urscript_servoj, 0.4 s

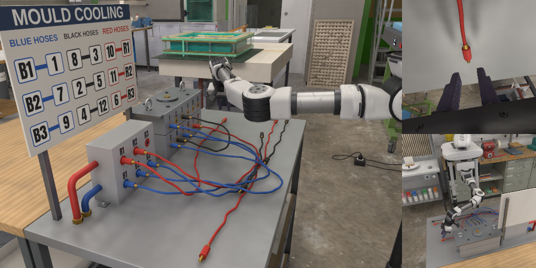R joints -12 83 79 71 -93 -72 27, 827 -354 71, 5 -48 -88, 100 10 0, 26. Torso joints 583. Base. Camera 424 891 489, 35 -85 -38, -93 -38 -2
servoj([-0.2042, 1.4456, 1.3837, 1.2425, -1.6158, -1.2518, 0.4790])
rq_move(194)
set_torso([0.583])
set_base([0.000, 0.000, 0.0000])

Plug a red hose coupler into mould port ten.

servoj([-0.1977, 1.4310, 1.3852, 1.2291, -1.6126, -1.2472, 0.5082])
set_base([0.000, 0.000, -0.0002])
